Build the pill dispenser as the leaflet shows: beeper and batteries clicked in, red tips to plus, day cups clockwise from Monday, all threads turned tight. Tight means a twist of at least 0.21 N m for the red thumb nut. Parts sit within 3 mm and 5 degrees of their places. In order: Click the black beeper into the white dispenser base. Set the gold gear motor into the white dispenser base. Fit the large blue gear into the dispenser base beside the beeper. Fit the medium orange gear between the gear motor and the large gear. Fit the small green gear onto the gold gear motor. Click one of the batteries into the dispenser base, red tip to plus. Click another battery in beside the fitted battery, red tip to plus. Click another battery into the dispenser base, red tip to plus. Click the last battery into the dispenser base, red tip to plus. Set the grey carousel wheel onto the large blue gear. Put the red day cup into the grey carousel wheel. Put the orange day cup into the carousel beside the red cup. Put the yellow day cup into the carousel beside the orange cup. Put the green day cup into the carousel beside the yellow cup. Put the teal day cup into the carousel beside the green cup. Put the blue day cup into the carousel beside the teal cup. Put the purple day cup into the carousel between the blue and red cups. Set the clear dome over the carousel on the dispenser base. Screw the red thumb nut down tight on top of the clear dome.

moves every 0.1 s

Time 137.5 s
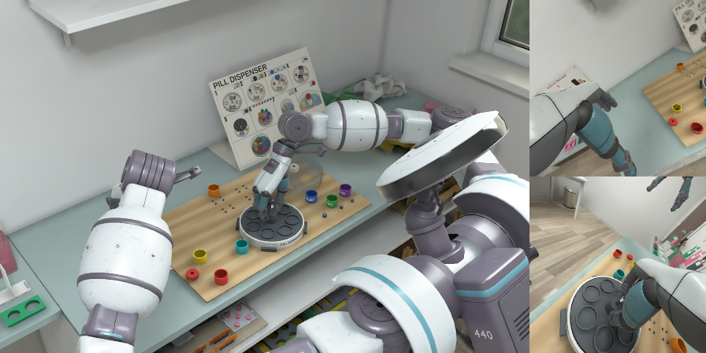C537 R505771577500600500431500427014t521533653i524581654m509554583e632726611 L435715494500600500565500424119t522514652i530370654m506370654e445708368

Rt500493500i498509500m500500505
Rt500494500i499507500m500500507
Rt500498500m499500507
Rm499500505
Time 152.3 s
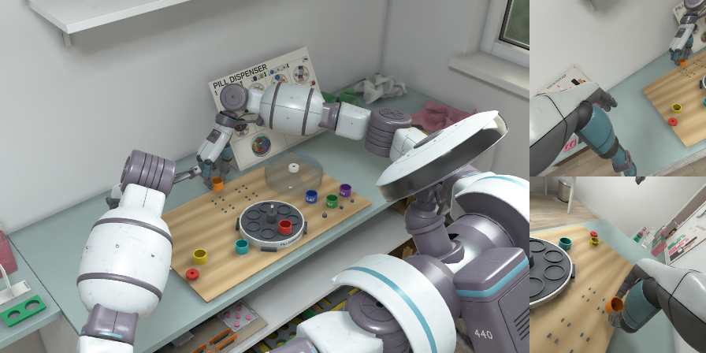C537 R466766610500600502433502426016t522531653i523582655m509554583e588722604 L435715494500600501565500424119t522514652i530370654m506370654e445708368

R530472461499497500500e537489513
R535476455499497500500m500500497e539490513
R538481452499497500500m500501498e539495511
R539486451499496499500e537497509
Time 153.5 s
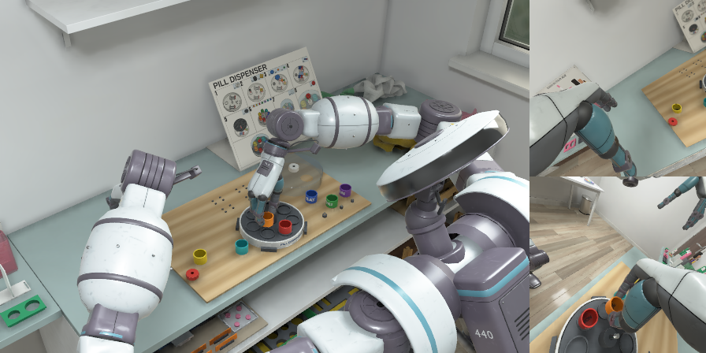C537 R503763563501600502442502419017t522531653i523582655m509555579e622722611 L435715494500600500565500424119t522514652i530370654m506370654e445708368

R502516498499500500500e504507500
R501510499
R500504500
hold
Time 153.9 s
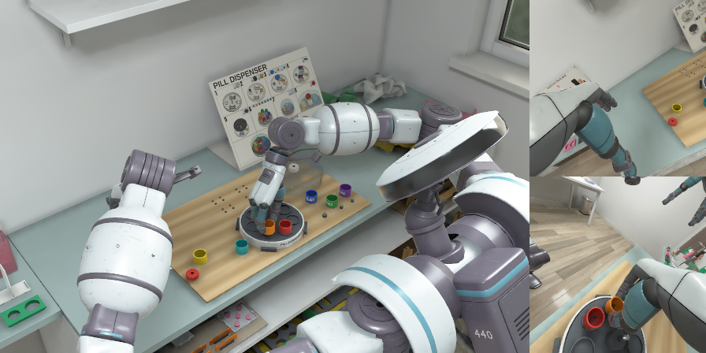C537 R503768562501600501442501419017t522531653i523582655m509555579e623724611 L435715494500600500565500424119t522514652i530370654m506370654e445708368

hold
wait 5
R499501500
R499502501
R499504501
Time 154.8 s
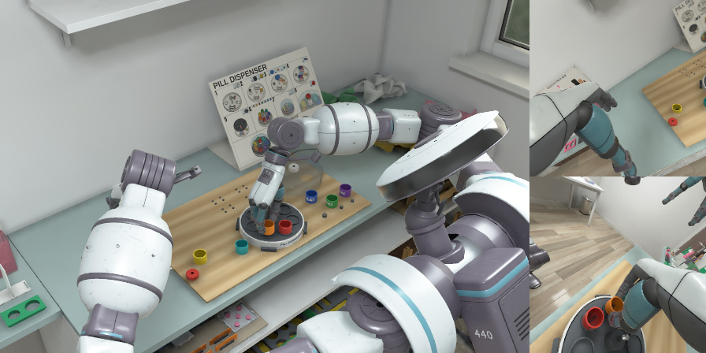C537 R503768562501600501442501419017t522531653i523582655m509555579e623724611 L435715494500600500565500424119t522514652i530370654m506370654e445708368

R500505500
R500505500
R500505500
R500504500
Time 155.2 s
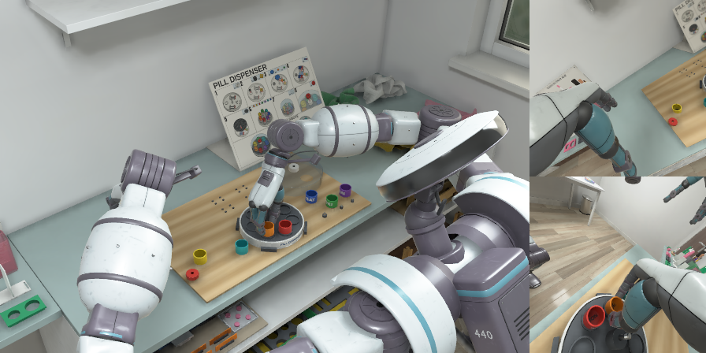C537 R503770563501600501442501419017t522531653i523582655m509555579e623725611 L435715494500600500565500424119t522514652i530370654m506370654e445708368

R500503500
hold
hold
hold
Rt500505499i501496499
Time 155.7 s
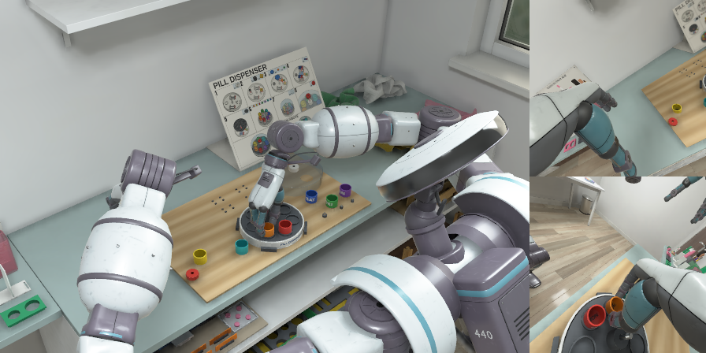C537 R503771563501600501442501419017t522531653i523582655m509555579e623725611 L435715494500600500565500424119t522514652i530370654m506370654e445708368

Rt500501500i500499500
Rt500499500i500501500
Rt500499500
Rt500499500i500501500
Rt500499500
Rt500497500i499503500
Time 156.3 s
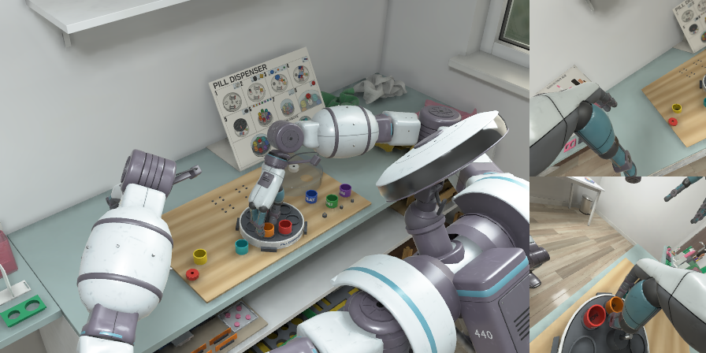C537 R503771563501600501442501419020t521529653i523584655m509555579e623725611 L435715494500600500565500424119t522514652i530370654m506370654e445708368

hold
Rt500499500i499503500m500499503
Ri500502500m500499507
Rm500500507
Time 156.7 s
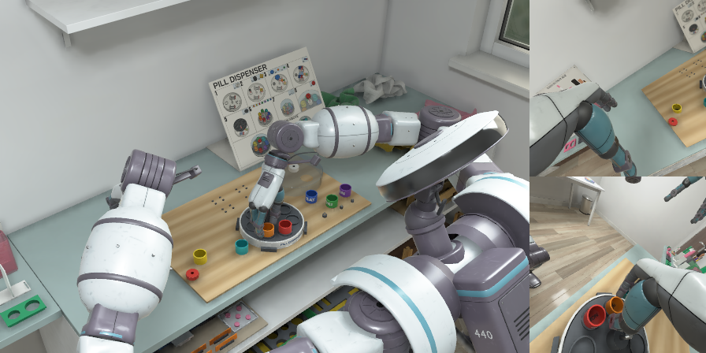C537 R503771563501600501442501419023t521527653i522587655m509554582e623725611 L435715494500600500565500424119t522514652i530370654m506370654e445708368

Rm500500508
Rm500500507
Rm500499504
Rm500500503
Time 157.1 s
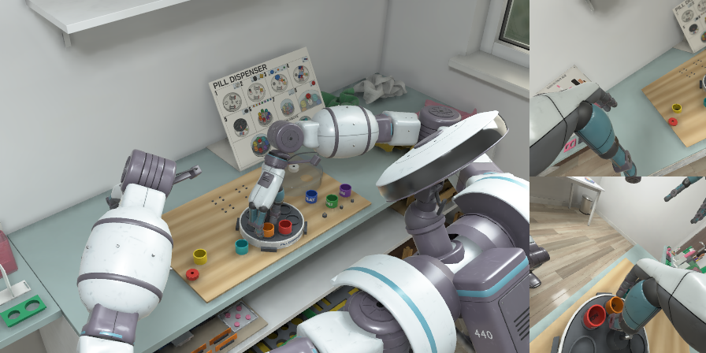C537 R503771563501600501442501419023t521527653i522588655m509554591e623725611 L435715494500600500565500424119t522514652i530370654m506370654e445708368

R500499500
R500494499
R499487499
R494483497500501500500
